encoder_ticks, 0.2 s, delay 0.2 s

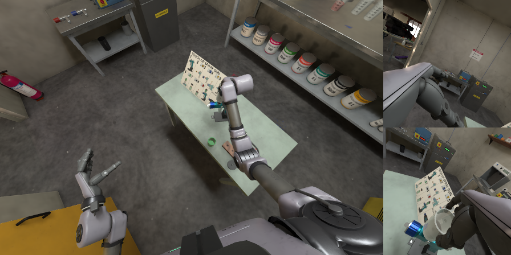R joints 24 7 95 -2 -82 15, 598 -341 334, 2 1 -100, 96 -28 2, 36, tips 15 11 124, 24 80 126, 5 43 66, -11 40 58, -27 39 53. L joints -40 23 139 -36 -25 121, 383 286 452, 78 -52 -36, -61 -77 -22, 96, tips 15 12 123, 26 -105 124, 5 -106 125, -16 -106 122, -40 -102 103. Torso joints 711. Base. Head -18 69. Camera 213 -17 958, 34 -11 -93, -31 -95 0
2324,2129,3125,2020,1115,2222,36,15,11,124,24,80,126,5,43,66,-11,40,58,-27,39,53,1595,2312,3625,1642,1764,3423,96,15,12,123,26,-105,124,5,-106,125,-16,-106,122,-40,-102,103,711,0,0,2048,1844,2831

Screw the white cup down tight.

2404,2008,2943,1626,1007,2720,22,16,19,124,23,69,125,5,44,64,-11,41,57,-27,40,51,1595,2313,3625,1642,1764,3425,96,15,12,123,26,-105,124,5,-106,125,-16,-106,122,-40,-102,103,711,0,0,2048,1845,2830
